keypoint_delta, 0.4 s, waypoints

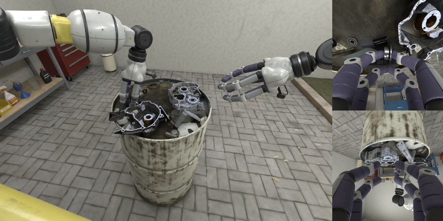R 285 368 593, -70 60 39, -49 0 -87, 45, tips 30 -35 234, 29 36 235, -29 35 235, -29 -35 234. L -208 501 671, -28 95 -13, -1 -14 -99, 16, tips 29 20 234, 29 -21 234, -29 -11 235, -29 8 236. Camera 1434, 0 65 76, 100 0 0

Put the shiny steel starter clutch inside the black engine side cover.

R500500500t500500501i500500501m500500500r500500500 L500488500500503515500499485t500477490i500533485m500535481r500464480
